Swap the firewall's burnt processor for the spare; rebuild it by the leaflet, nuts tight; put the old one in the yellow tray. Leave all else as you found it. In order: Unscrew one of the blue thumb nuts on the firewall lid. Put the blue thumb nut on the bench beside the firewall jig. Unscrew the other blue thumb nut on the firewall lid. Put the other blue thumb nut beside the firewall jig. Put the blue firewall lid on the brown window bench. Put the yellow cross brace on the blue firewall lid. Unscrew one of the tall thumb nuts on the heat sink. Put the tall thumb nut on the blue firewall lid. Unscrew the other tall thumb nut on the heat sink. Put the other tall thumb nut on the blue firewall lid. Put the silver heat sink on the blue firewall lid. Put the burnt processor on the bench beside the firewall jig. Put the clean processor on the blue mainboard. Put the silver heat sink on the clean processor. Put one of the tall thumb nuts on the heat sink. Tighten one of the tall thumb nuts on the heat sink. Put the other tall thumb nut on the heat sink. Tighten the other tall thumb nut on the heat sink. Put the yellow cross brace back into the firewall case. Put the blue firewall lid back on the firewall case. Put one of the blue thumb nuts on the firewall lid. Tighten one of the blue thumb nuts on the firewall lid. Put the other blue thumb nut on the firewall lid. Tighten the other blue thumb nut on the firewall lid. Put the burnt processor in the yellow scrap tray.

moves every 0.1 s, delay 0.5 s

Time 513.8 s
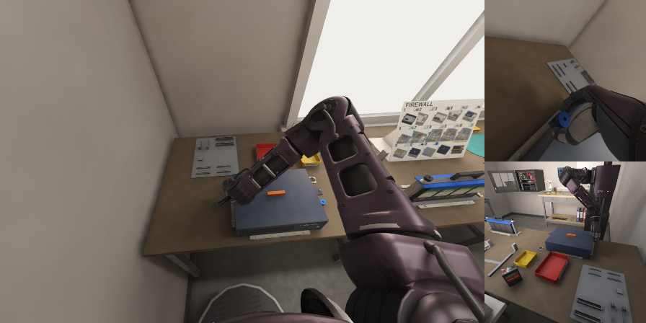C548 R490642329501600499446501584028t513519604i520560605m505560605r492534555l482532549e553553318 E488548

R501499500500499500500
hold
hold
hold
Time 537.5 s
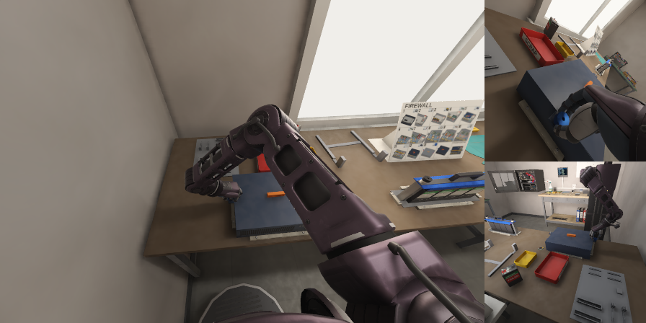C548 R491643330500600500595500530018t512524604i520555605m505554605r492534548l482535543e516554315 E488548

R500499500500477500500t500497500i500503500m500503500r500499500e505496502
R500499500500457500500t500496500i500503500m500504500
R500499499500447500500e518489505
R500500498500444500500t500499500i500502500m500501500r500500501l500500501e533500508
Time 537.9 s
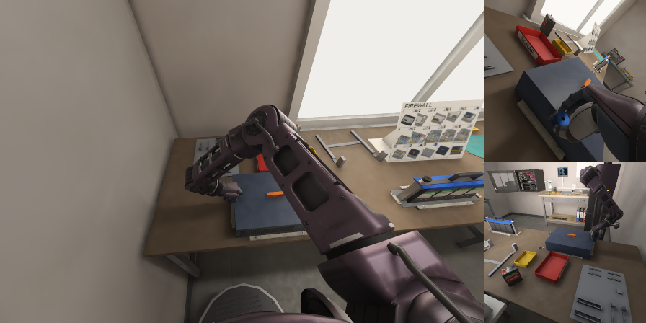C548 R490644330500600500595500530019t513523604i520555605m505555605r492535547l482535543e515554315 E488548

R499500498500444500500r500500503
R499500499500444501500m500501500r500499503l500498504e553510507
R499499499500444501500r500499505l500499503e564516505
R501500499500445501500l501499504
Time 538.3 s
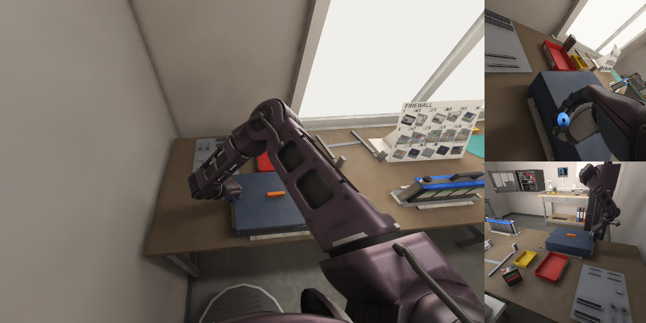C548 R491644330500600500568500574026t513519604i520558605m505559605r492534547l482535543e520551316 E488548

R500500499500445501500r500500503l501499503
R499499499500444500500r500500503l500499503
R500500500500444500500r500500502e545509492
R500500501500448501500l500500501e538513493
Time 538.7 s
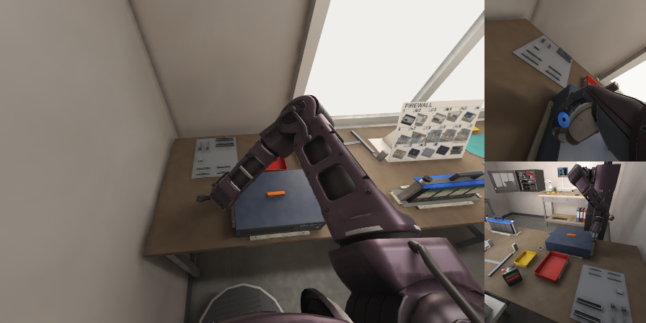C548 R490643330500600499493501600027t513519604i520560605m505560605r492533551l482534546e540553319 E488548

R501499502501467502500e518507496
hold
R498500500500498500500
hold
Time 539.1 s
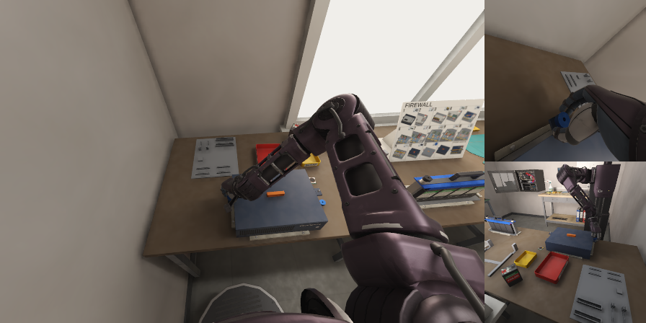C548 R490643329502600499422502563028t513519604i520560605m505560605r492533555l482533549e557552317 E488548

hold
hold
hold
Rt500505500i500495500m500496500
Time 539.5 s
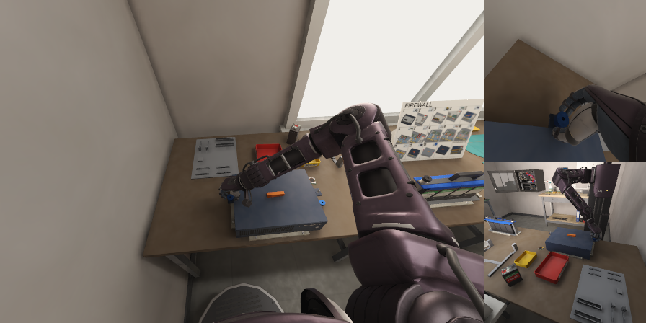C548 R490643330500600500407500538028t513519604i520560605m505560605r492533555l482533550e560554316 E488548

R499499499500501500500
Ri500495500m500496500
Rt500499500i500496500m500496500
Ri499499500m500496500
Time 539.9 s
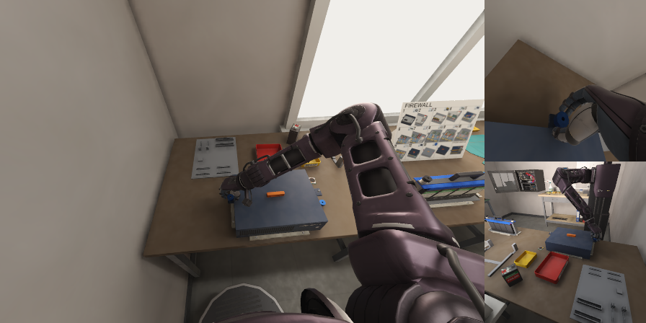C548 R490643330500600500407500538028t513519604i520560605m505560605r492533555l482533550e560554316 E488548

R499500499500504500500t500501500i499498499m501500500
R499500498500523500500t501508499i499495499m500498499
R500500498500543500500t501513497i499493498m500496498r500500498l500500498e512535494
R500500499500554500500l501500498
R499500499501557500500t503512497i499493498m500494498r500500497
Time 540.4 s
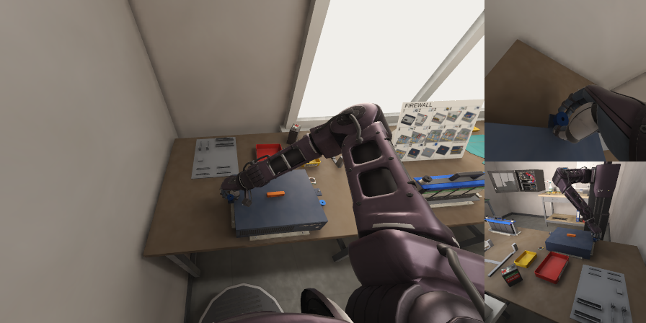C548 R490643330500600500408500539021t512521605i521555606m505555605r492533555l482533550e561554316 E488548

R499500499500557499500t503513496i499492498m500494498l501500498e469522504
R498500498500556500500t503514496r500500498e447493512
R498500498500555499500r500500498l500500498e425463514
R499499499501556499500t504514496i498491497r500500498l500500498e419455507
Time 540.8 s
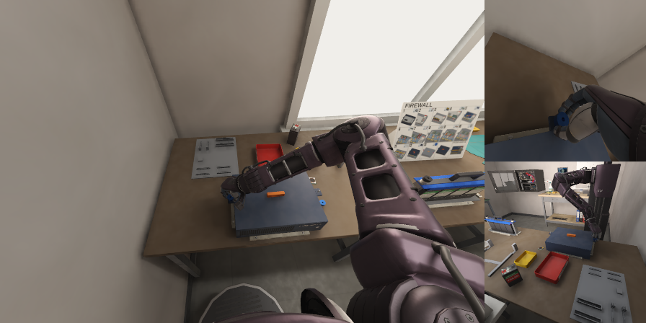C548 R490643330500600500431500572018t511523604i520554606m505554605r492533554l482533549e563565314 E488548

R499499500501557498500r500500498e428465498
R500499500501557499500e444480493
R500499500500557500500r499501498l500501499
R499499500500553500500e468496492
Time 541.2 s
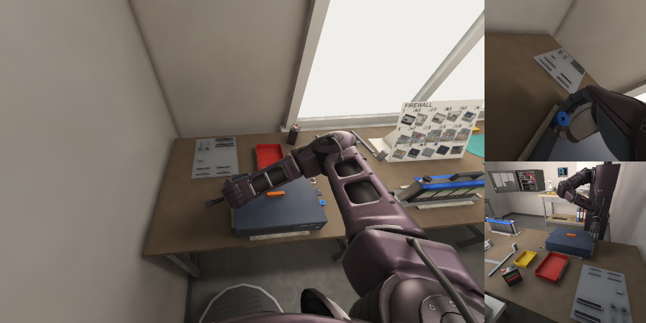C548 R490643330499600499505501600018t511524604i520554606m505554605r492533552l483533546e543564318 E488548

R499499499500534499500
hold
R499499499500502500500t505514496i499492498r500501499l500501499
Rt504510497i499494498m500496498
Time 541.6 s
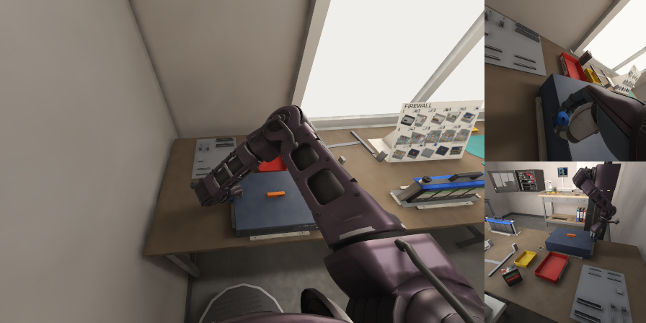C548 R491643330500600500576500565018t511524604i520554605m505554605r492533550l483533545e521555317 E488548

Rt503507498i499495499m500497499
R499499500t500503500i500498500m500499500l500499500
R499499500500496500500t499499500i500501500m500501500r500499501l500499501
R500499500500477500500t499497500i500503500m500503500
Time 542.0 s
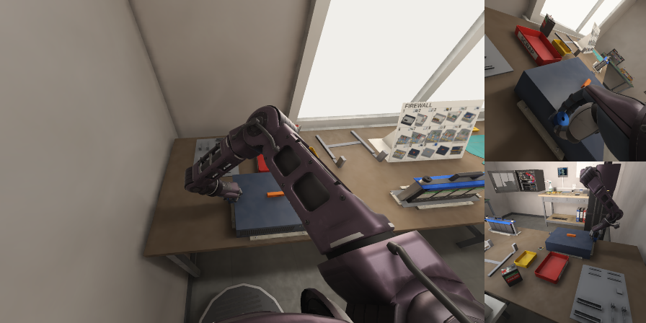C548 R491644330501600500595499530018t512523604i520554605m505554605r492534548l482534544e516555315 E488548

R500499500500457500500t500496500i500504500m500504500
R500499499500447500500i500503500e519487505
R500500498500445500500m500502500e536501509
R500500498500444501500t501500500r500500502l500500501e551511510
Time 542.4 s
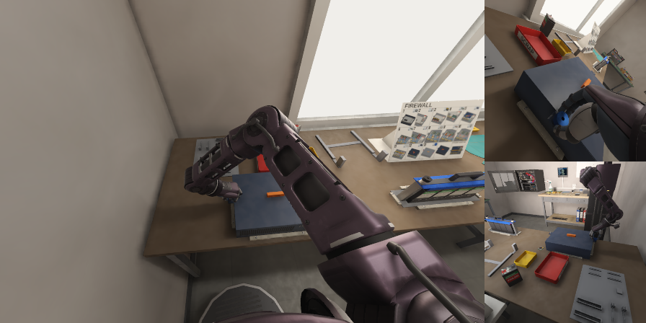C548 R490643330500600500595500531019t512522605i520555606m505554605r492535548l482534543e516554315 E488548

R499500499500444501500m500501500r500501504l501498503e553509507
R499500499500444501500l501499504e556510503
R499499499500445500500r500499503
R500500499500445500500r500499503l500500502
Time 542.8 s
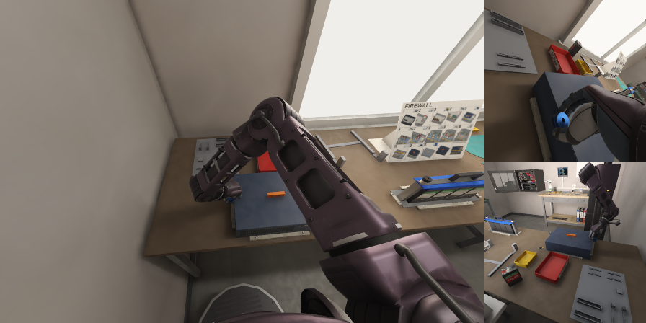C548 R491643330501600500560500580027t511519605i520559606m505558605r492534549l482534544e524551317 E488548

R500500499500444500500r500500502
R500500500500444500500l500500501e546509492
R500500501500448501500r500500501l500500501e537513493
R501499502500467502500r500500501e518506496
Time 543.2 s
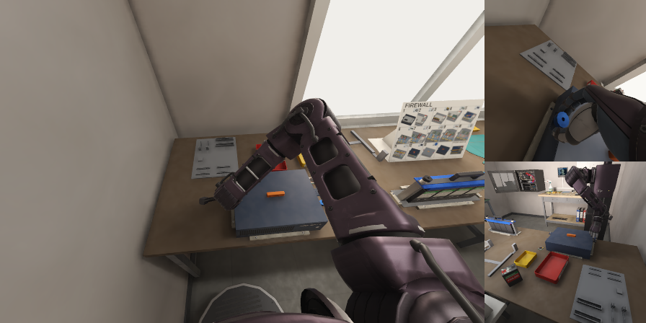C548 R490643330500600499483501599028t512519605i520559606m505560605r492534552l482533547e545553319 E488548

hold
hold
R498499499500500500500
hold
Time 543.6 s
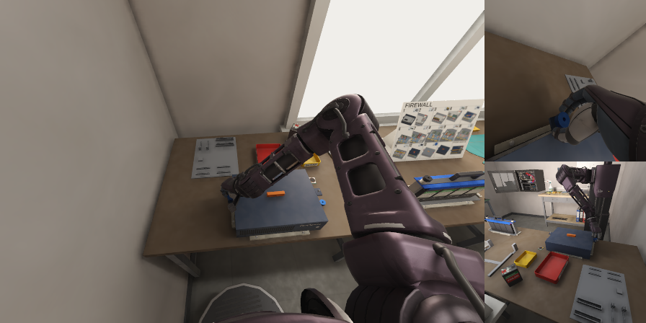C548 R491643330501600500417501556028t512519605i520559606m505560605r492534555l482533549e560553316 E488548

R500500500t500505500i500494500m500495500
hold
R499500499500501500500t500505500i500493500m500495500
Rt501500500i500498499m500495500
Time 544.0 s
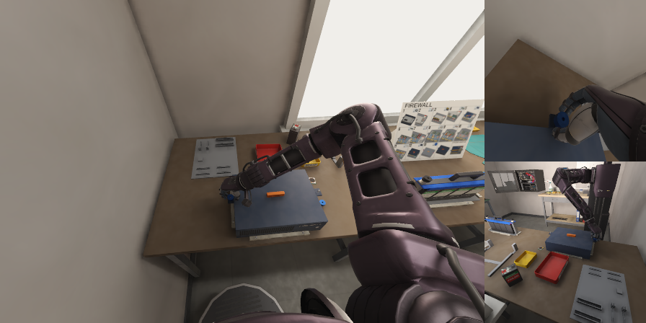C548 R490643330500600500408500538028t512519605i520559606m505560605r492534555l482532550e561554316 E488548

Rt500501500i499497499m500499500
Rt501508498i499494498m500498498r500500499
R500500499500504500500t501513496i499492498m500495497r500500498l501501498
R500500498500523500500t502515496i499491498r500500497
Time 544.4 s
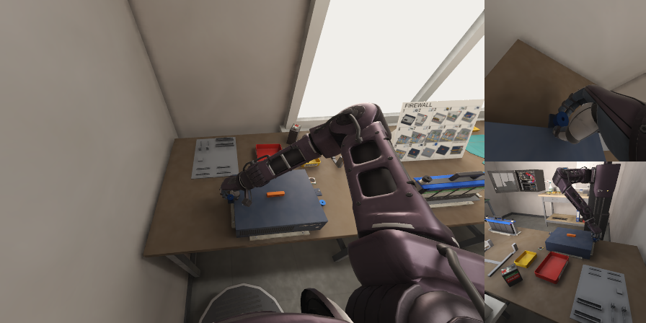C548 R490643330500600500408500538021t512522605i520555606m505556605r492534555l482533550e560554316 E488548

R499500498500543500500m499495498l501500498e514537493
R500499499500553500500t504515496m499494498r500500498l500500498
R499499499501557500500t504515496i498490497r500500498l500500498e483531500
R499500499501557499500r500500498l500500498e468520505
